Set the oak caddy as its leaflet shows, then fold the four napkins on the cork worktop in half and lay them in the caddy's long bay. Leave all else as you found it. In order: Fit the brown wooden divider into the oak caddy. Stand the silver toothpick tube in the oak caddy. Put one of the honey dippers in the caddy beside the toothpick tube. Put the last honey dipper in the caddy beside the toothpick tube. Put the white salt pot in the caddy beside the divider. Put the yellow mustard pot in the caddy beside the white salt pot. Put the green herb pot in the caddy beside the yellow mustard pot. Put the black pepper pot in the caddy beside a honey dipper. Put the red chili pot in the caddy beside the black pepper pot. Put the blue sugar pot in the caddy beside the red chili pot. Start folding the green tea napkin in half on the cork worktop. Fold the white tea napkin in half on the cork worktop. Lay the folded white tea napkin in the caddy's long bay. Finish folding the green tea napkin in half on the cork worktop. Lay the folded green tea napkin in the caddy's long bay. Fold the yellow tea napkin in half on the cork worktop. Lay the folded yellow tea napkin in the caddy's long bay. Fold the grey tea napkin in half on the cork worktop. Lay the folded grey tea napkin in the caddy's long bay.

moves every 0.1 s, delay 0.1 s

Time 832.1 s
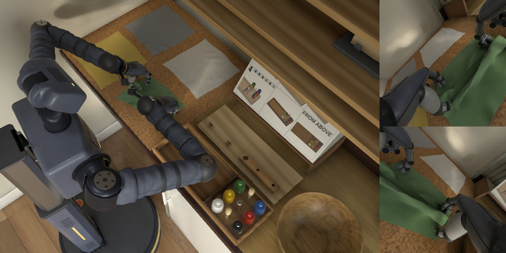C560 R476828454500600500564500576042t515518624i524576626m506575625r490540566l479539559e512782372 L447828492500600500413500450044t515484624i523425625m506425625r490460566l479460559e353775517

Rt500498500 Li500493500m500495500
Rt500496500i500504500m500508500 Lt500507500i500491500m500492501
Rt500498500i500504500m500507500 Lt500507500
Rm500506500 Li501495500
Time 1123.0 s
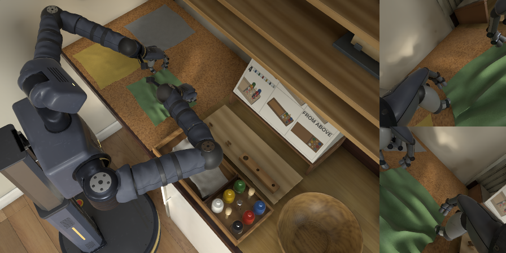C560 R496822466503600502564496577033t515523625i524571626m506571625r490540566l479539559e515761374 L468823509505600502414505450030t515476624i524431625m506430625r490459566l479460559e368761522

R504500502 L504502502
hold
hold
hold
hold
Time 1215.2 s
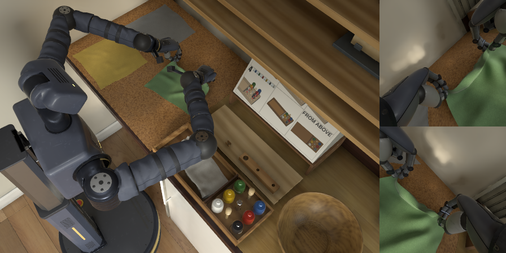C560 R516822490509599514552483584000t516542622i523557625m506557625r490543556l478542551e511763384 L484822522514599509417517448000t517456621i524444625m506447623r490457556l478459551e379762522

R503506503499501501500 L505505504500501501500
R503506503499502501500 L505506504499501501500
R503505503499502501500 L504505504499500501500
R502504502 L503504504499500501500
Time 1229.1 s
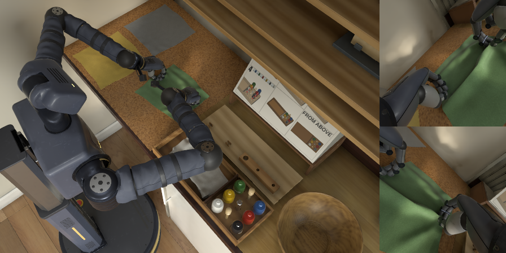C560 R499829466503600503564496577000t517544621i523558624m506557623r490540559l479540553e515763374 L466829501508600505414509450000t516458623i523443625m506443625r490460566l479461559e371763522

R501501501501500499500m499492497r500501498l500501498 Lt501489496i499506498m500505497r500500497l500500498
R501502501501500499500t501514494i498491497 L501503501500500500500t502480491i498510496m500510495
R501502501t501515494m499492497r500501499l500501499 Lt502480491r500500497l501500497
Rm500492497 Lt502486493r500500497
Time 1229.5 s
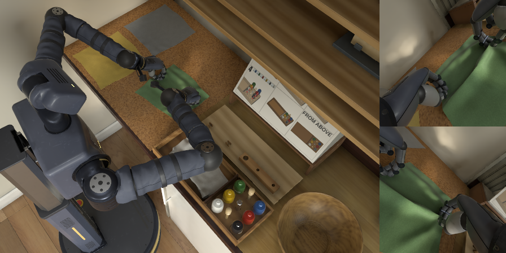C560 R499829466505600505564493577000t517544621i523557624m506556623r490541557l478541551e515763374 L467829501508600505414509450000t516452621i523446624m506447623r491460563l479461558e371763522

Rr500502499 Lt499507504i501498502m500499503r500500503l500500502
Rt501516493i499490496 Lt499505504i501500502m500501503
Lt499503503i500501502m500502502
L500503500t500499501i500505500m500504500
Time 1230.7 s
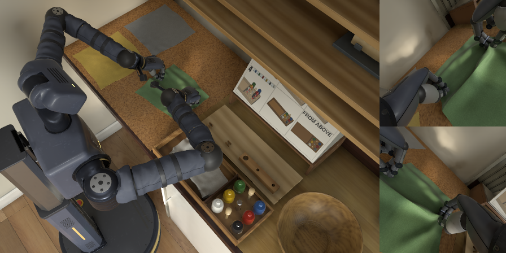C560 R499829467505600505563493578000t517544622i524557625m506555624r490543556l478542551e516763373 L467828501507600504414509449000t515451623i524447626m505453623r491460563l479461557e371762522

R501501500500496500500 L500491500t499510502i499498500m501492502r500500502
R501500500500497501500 L501492500500498501500t499513502i499495500m501490502l500500501
R500500500500497501500 L500494500500498501500t499506501i500498500m501496501
R500500500500497500500 L500496500499498501500t500507500i500494500m500494500
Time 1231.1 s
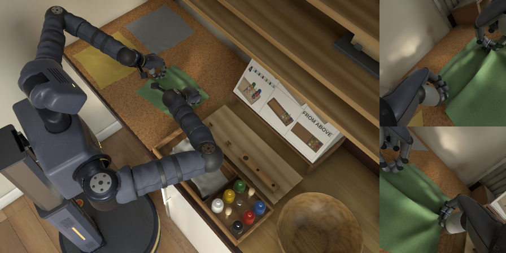C560 R499828466504600505559494580000t517544622i524557625m506555624r490543556l478542551e516763372 L467825501506600504416507447005t515463625i524443626m506443625r490460566l479461559e372761522

L499497500499497501500t500503500i500498500m500497500
R500500500500498500500 L499498500500497501500t500506500i500494500m500494500
R500500500500498500500 L499499500500497500500t500502500i500498500m500498500
R501500500500498500500 L500500500500497500500t500506500i500494500m500494500
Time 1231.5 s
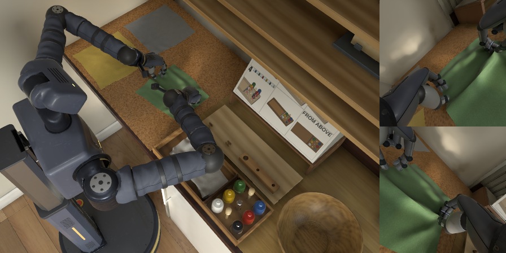C560 R499828466504600505556494582000t517544622i524557625m506555624r490543556l478542551e516763371 L466824501505600503418506444014t515468625i524439626m506438625r490460566l479461559e372761522

R501500500500498500500 L499500500499497501500t500502500i500498500m500498500
R500500500500498500500 L499499500499498501500t500506500i500494500m500494500
R500500500500498500500e500500500 L499499500500498501500t500502500i500498500m500498500e503496500
R500500500500498500500 L499499500500497501500t500507500i500494500m500494500
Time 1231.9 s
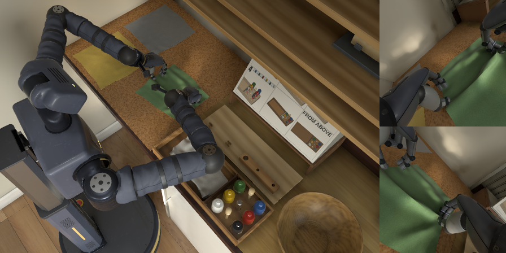C560 R499828466503600505554494584000t517544622i524557625m506555624r490543556l478542551e516762371 L466823501504600503420505441024t515472625i524434626m506434625r490460566l479461559e373761522

R501500500500498500500 L499499500500497501500t500502500i500498500m500498500
R501500500500498500500 L499500500499497500500t500507500i500494500m500494500
R500500500500498500500 L499500499499497500500t500502500i500498500m500498500
R500500500500498500500 L499499499500497501500t500507500i500494500m500494500
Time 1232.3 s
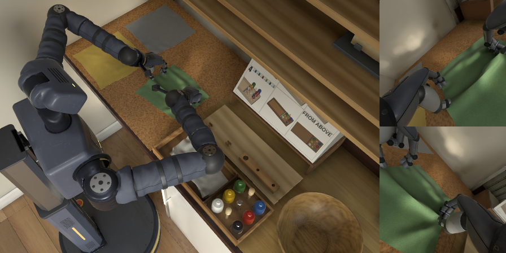C560 R499828467503600505551494586000t517544622i524557625m506555624r490543556l478542551e517762370 L466823501503600502423504437036t515479625i524428626m506427625r490460566l479461559e374760522

R500500500500498500500 L499499500500498501500t500502500i500498500m500498500
R500500499500498500500 L499499500499498501500t500507500i500494500m500494500
R500500499500498500500 L499500500499497501500t500502500i500498500m500498500
R500500500500498500500 L499499500t500506500i500494500m500494500
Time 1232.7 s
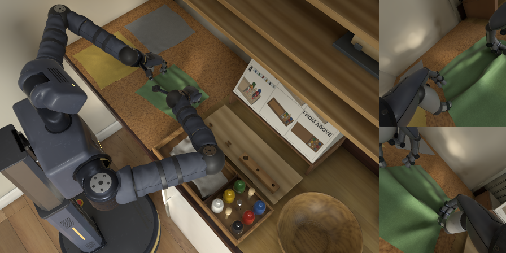C560 R499828466503600505548494587000t517544622i524557625m506555624r490543556l478542551e517762369 L465823501502600501425502434047t515484625i524423626m507422626r490460566l479461559e375760522

L499500500500498500500t500502500i500498500m500498500
R500500500500499500500 L500500500500498500500t501504500i500496500m500496500
L500500499
hold
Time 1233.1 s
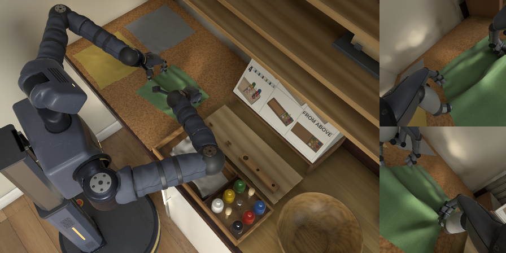C560 R499828467503600505547494588000t517544622i524557625m506555624r490543556l478542551e517762369 L465823501501600501427502432053t515487625i524419626m507419626r490460566l479461559e376760522

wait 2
L499500500
L498501499
L498503498
L497505497
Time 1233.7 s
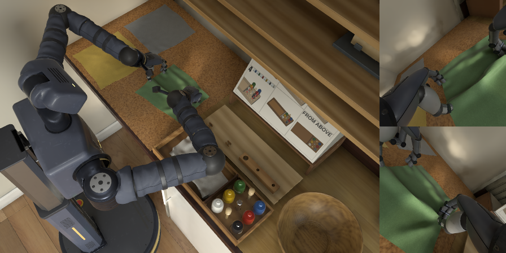C560 R499828467503600505547494588000t517544622i524557625m506555624r490543556l478542551e517762369 L464823501501600501427502432057t515489625i524418626m507417626r490460566l479461559e375760522

L497506497
L497506498
L498505499
L500505500
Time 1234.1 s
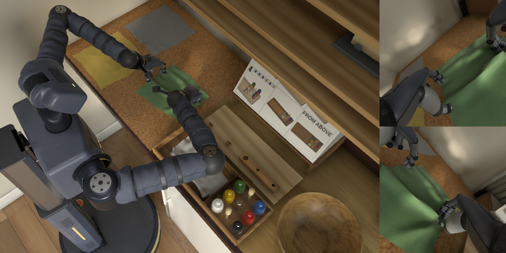C560 R499828467503600505547494588000t517544622i524557625m506555624r490543556l478542551e517762369 L463825500501600501427502432057t515489625i524418626m507417626r490460566l479461559e375761522

L501505500
L502505501
L502504501
L503503502
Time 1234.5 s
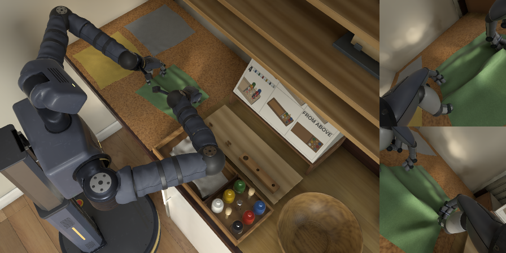C560 R499828467503600505547494588000t517544622i524557625m506555624r490543556l478542551e517762369 L463827500501600501427502432057t515489625i524418626m507417626r490460566l479461559e376762522

L503502502
L502502502
L501502501
L501503501
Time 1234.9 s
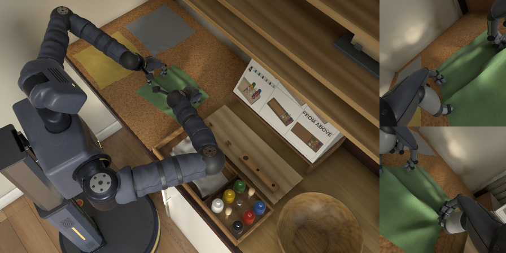C560 R499828466503600505547494588000t517544622i524557625m506555624r490543556l478542551e517762369 L464828501501600501427502432059t515491625i524418626m507417626r490460566l479461559e376762522

Lt500498500
L500503500t500495500i500502500m500502500
L499503500t500491499i500504499m500504499l500500499
L498503499t501482498i499508499m500509498r500500497l500500497
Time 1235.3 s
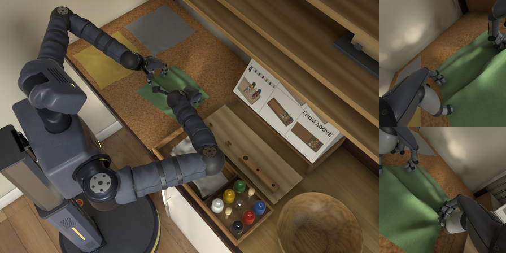C560 R499828466503600505547494588000t517544622i524557625m506555624r490543556l478542551e517762369 L465828501501600501427501432059t515492625i524418626m507417626r490460566l479461559e377762522

L498503499t502473496i499512498m499513497l501500497
L499502500t502473496i499511499m499512498r500500497
L499502500t502481496i499510499m500510499r500500497l501499498
L498501498t500495499m500505500l500500498
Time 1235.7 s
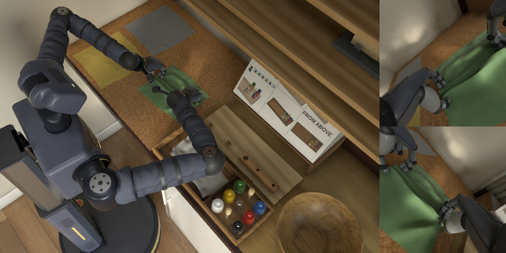C560 R499828467503600505547494588000t517544622i524557625m506555624r490543556l478542551e517762369 L464829500501600501427502432019t516465621i523430624m506432623r491460563l479461556e376763522

L497501497t499504501i500502500m500500501r500500499l500500499
L497501498t499512503i501497501m500495502r500500502l500500502
L498501498t499515503i501494501m500493502r499499504l500500502
R500501500 L498501498t499510503i501496502m500496502
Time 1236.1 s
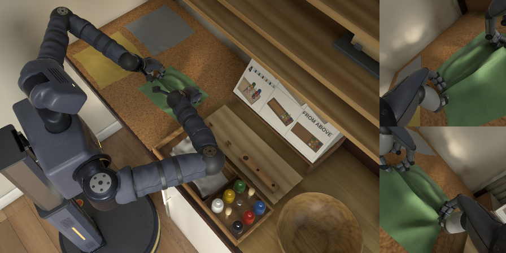C560 R499828466503600505547494588000t517544622i524557625m506555624r490543556l478542551e517762369 L463829500501600501427502432019t516467622i523433624m506433624r491460561l479461555e376763522

L498502498500500500500t499507502r500500502l500500502
L498502498t500503502i501501501m500501501r500500502l500500503
L497503498500500500500t500496500i500503499m500503499r500500501l500500502
L497503497t501489498i499507498m500507498r500499498l500500498
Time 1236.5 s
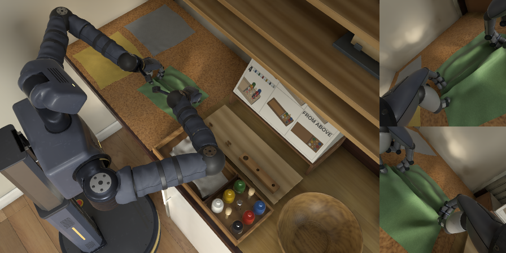C560 R499828466503600505547494588000t517544622i524557625m506555624r490543556l478542551e517762369 L463828499502600502427503432027t515472624i524430626m506430626r490460566l479461559e375763522

L497503498t502483495i499510498m500510497r500500497l501500497
L498502499501500500500t502483494i499509498m500509497r500500497e501499500
L499501499t501486495i499508498m500507498r500500497l501499498e502496500
L498501498t500491497i499507498m500505498r500500497l501499498e500500500
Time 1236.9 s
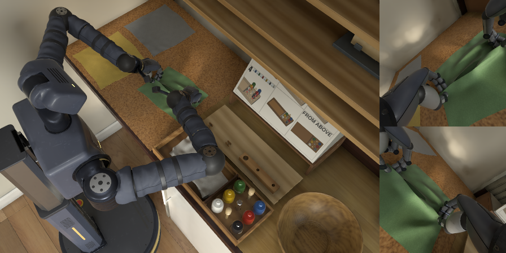C560 R499828466503600505547494588000t517544622i524557625m506555624r490543556l478542551e517762369 L462829498502600502427503432004t517458620i523438624m506439623r490460563l479461557e375763522

L497501497500500500500t501491497i499508498m500506498l500500498e499501500
L497502497t501491497i499508498m500507498r500500497l500500498e500500500
L497502498500500500500t501490497i499509498l500500498
L497502498500500500500t500490496i499510497m499508497r500499497l500499498
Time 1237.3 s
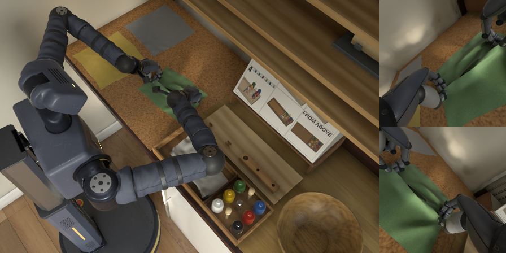C560 R499828466503600505547494588000t517544622i524557625m506555624r490543556l478542551e517762369 L461829498503600503427504432001t517455620i523438624m506440623r490460559l479460554e375762522

L497502497500500500500t500489496m499509497l500499498
L497503497501500500500t500489495i499511497
L497503497501500499500r499499499l500499499
L496503497t500488495i499511497m500509497
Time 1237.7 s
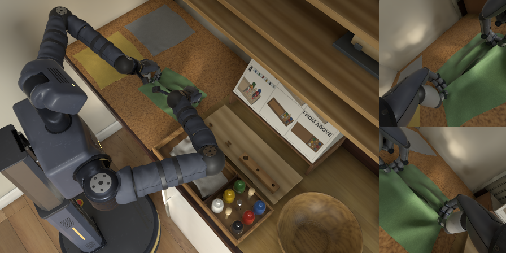C560 R499828466503600505547494588000t517544622i524557625m506555624r490543556l478542551e517762369 L461828497504600504427506432000t517455621i523439625m506441624r490459557l478459551e375763522

L497502498500500500500i499510497r500499499
L498502498500500500500t500489495m500506498r500499499
Lt500488495i498511496
hold
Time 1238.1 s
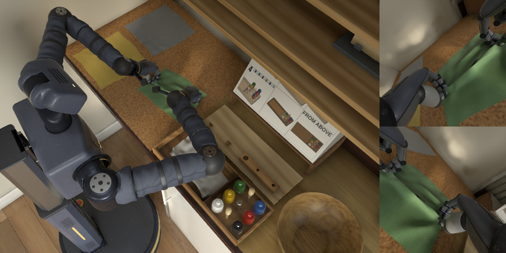C560 R499828466503600505547494588000t517544622i524557625m506555624r490543556l478542551e517762369 L460829496506600505428507431000t517454620i523441625m506445623r490458556l478458551e374763522

Lm500506497
Li499512496
Lt500488494
Lm499507497
R500500500i498490496m499492496 Lt500487494
R500499500t501517493 L499501499
R500497500 L499499499
R500494500 L500495499
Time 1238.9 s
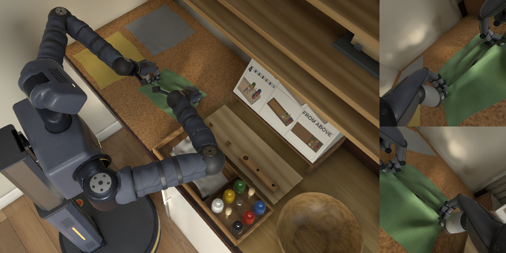C560 R499828466503600505547494588000t517545622i524557625m505554624r490543556l478542551e517762369 L460829496505600505428507431000t518453621i524441625m505446623r490457556l478458551e374763522

R500492500i497489496m500492496 L500491499500500501500
R500489501 L501487499
R500486501499500501500 L501484499499500501500
R499482501t501517492 L501482500
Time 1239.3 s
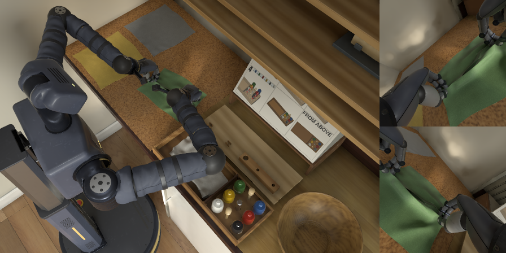C560 R499825467503600505547494588000t517545622i524558625m505554624r490543556l478542551e517760369 L460825496504600505428506431000t517453621i524442625m505446623r490457556l478458551e374762522

R499480500i498488495 L501479501499500501500
R500478500499500500500 L500477500
R500476500498500501500 L500475500499500501500
R500474500 L500475500499500502500
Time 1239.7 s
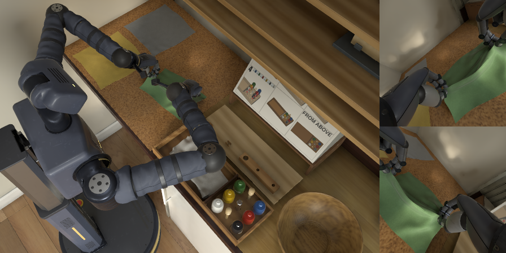C560 R499815467502600504547496588000t517545622i524558625m506554624r490543556l478542551e517753369 L460815496503600503427504431000t517453621i524442625m505446623r490457556l478458551e373757522

R500475500498500501500 L501475500e499486500
R500475500 L501475500499500501500
R500475500 L501475500499500501500
R500477500499500501500 L500477500499500501500
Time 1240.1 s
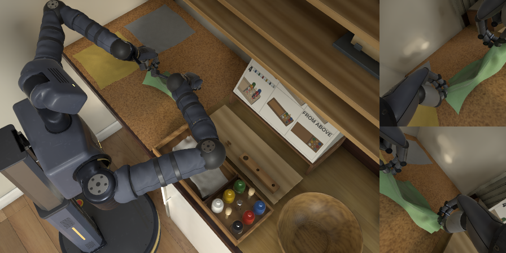C560 R499804467501600502547498588000t517545622i524558625m506554624r490543556l478542551e516747369 L460804496501600501427502431000t517453621i524442625m505446623r490457556l478458551e372752521

R500480501 L500480500499500501500
R500487500499500500500 L500486500499500501500
R500492500499500500500 L501492500
R500496500
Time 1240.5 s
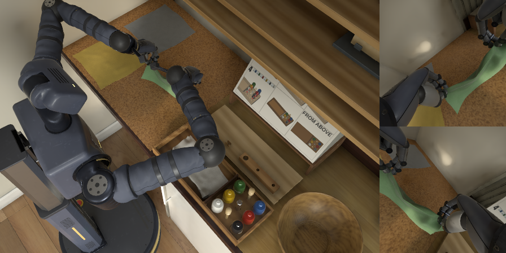C560 R499797467501600500547500588000t517545622i524558625m506554624r490543556l478542551e515744369 L460797496500600500427500431000t517453621i524442625m505446623r490457556l478458551e372750521

L500499500
hold
hold
hold
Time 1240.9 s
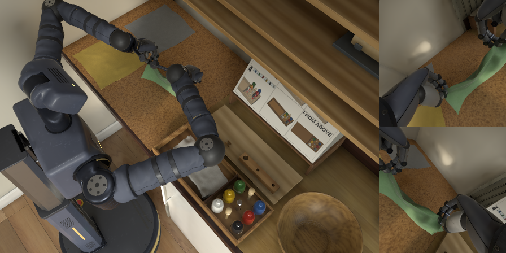C560 R499797467500600500547500588000t517545622i524558625m506554624r490543556l478542551e515744369 L460796496500600500427500431000t517453621i524442625m505446623r490457556l478458551e372750521

hold
hold
hold
hold
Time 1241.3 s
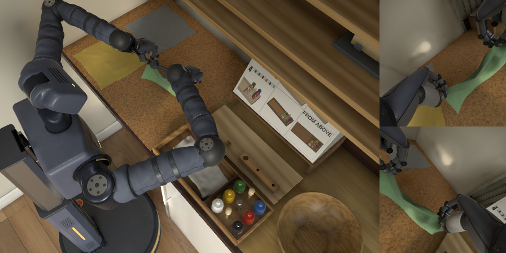C560 R499797467500600500547500588000t517545622i524558625m506554624r490543556l478542551e515744369 L460796496500600500427500431000t517453621i524442625m505446623r490457556l478458551e372750521

hold
hold
hold
R500499500
R499498499 L499498499
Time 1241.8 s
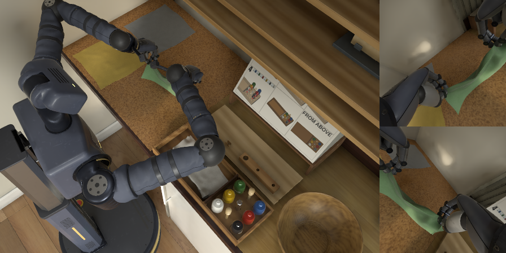C560 R499797467500600500547500588000t517545622i524558625m506554624r490543556l478542551e515744369 L460796496500600500427500431000t517453621i524442625m505446623r490457556l478458551e372750521

R497496498 L497496498500501500500
R494493495500501500500 L495493496
R492491493 L494491495500501500500
R491490492500501500500 L493490494500501500500
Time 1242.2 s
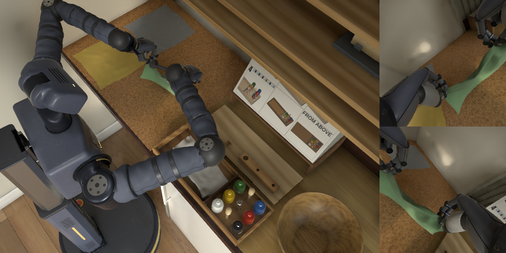C560 R498795466500600500547500588000t517545622i524558625m506554624r490543556l478542551e515743368 L459795495500600500427500432000t517453621i524442625m505446623r490457556l478458551e372750521

R491490492500502500500 L493490494500502500500
R493492494 L494492495
R495496496500501500500 L496496497500501500500
R497500498500501500500 L498500499500501500500
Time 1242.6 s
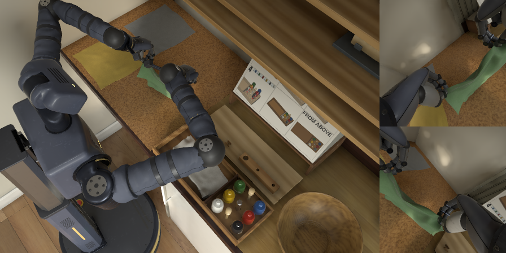C560 R494791463500600500549500587000t517545622i524558625m506554624r490543556l478542551e515740367 L456791493500600500425500433000t517453621i524442625m505446623r490457556l478458551e370748521

R499503499 L500503501
R502505501500501500500 L503506502500501500500
R505507503 L505508504
R508511506 L508510507
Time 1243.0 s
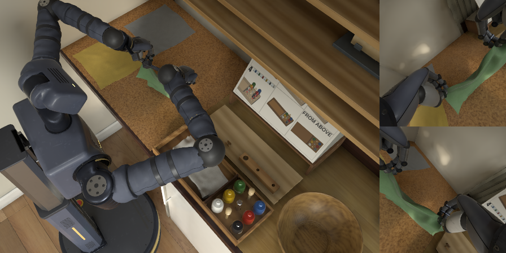C560 R494792463500600500551500586000t517545622i524558625m506554624r490543556l478542551e515741367 L457792493500600500424500435000t517453621i524442625m505446623r490457556l478458551e369749521

R510514508501500499500 L511513509501500499500
R512516510502500499500 L513515511e505503501
R514516511 L513516511501500499500e505503501
R514516511501500499500 L513516511501500498500e507505500
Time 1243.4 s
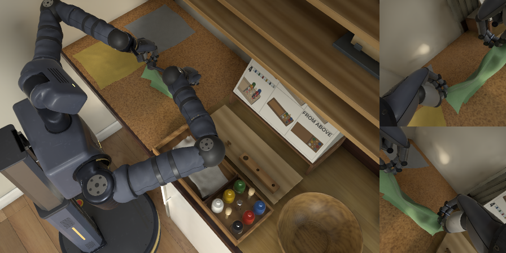C560 R498798466501600501551498586000t517545622i524558625m506554624r490543556l478542551e515744368 L461797497501600501424501435000t517453621i524442625m505446623r490457556l478458551e371751521

R513516511502500499500 L513517511
R513517511 L513517511501501499500
R513517510501501499500 L513517511501501499500
R513517510501501499500 L513517511501500498500
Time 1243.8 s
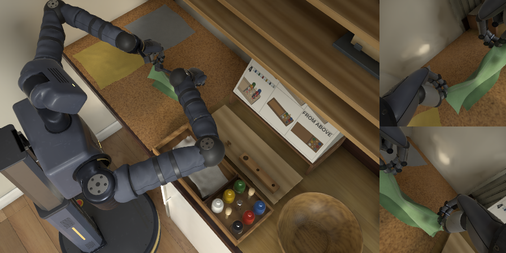C560 R505806471502600503551496586000t517545622i524558625m506554624r490543556l478542551e515750372 L467806502502600502424503435000t517453621i524442625m505446623r490457556l478458551e375754522

R512517510502501499500 L513517511501500498500
R512517510 L513517511501501499500
R512517510 L513517510501501499500
R512516510501501499500 L513516510
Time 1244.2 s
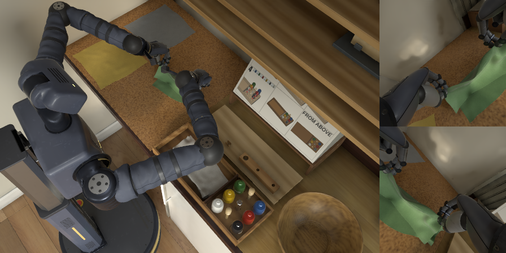C560 R510813476503600505552494585000t517545622i524558625m506554624r490543556l478542551e515755375 L473813507504600504423505436000t517453621i524442625m505446623r490457556l478458551e378757522

R512515509502501499500 L512516510501500499500
R512514509502501499500 L511514510502501498500
R511514509 L511513510e506504500
R510512509502500499500 L511512510501501498500e509503499
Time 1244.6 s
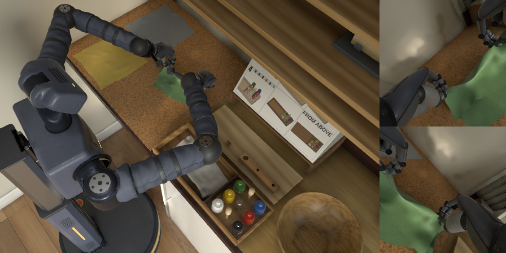C560 R515820480504600507553492585000t517545622i524558625m506554624r490543556l478542551e514759378 L478820512506600505423508437000t517453621i524442625m505446623r490457556l478458551e381760522

R510512508502501499500 L511512509e507503500
R510511508 L510511508
R509509507501501499500 L510509508501500499500
R507507506 L508507507
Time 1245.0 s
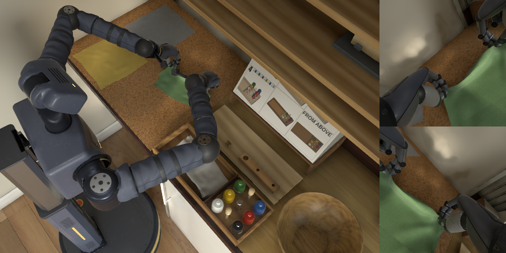C560 R519824484505600508553490584000t517545622i524558625m506554624r490543556l478542551e513762380 L482824515507600506422509438000t517453621i524442625m505446623r490457556l478458551e384761522

R506505505 L506506505i497511496
R504504503 L504503503
R502502501 L502501502
R501501500
